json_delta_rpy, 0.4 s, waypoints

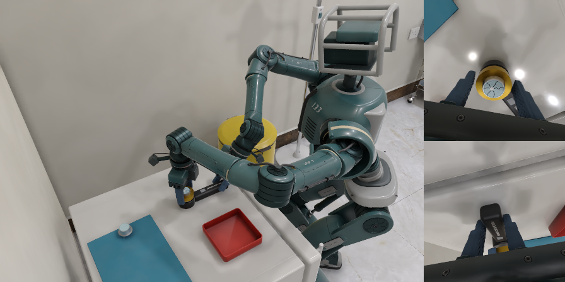R 409 248 24, 45 37 -82, -64 77 0, 30. L 504 326 48, 0 0 -100, -12 -99 0, 62. Base. Camera 242 1095 892, 17 -76 -62, -98 -19 -3

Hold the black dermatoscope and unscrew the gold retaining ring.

{"right": {"position": {"x": -0.2, "y": -0.2, "z": 0.1}, "rotation": {"roll": -0.1, "pitch": 0.1, "yaw": -0.1}, "grip": 0.14}, "left": {"position": {"x": 0.1, "y": 0.4, "z": -0.2}, "rotation": {"roll": 0.0, "pitch": 0.4, "yaw": -51.6}, "grip": 0.56}, "base": {"forward": -0.2, "left": 0.0, "turn_left": 0.0}}
